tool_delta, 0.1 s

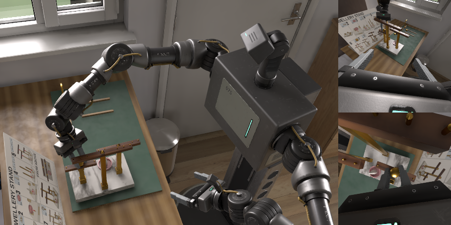R -216 1314 846, 34 90 -27, -63 0 -78, 25. L 160 1146 670, -69 46 56, 67 13 73, 110. Base. Camera 1503, 7 76 65, 100 -9 0

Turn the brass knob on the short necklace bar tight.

R500500500484500533490 L501501501 B500500500
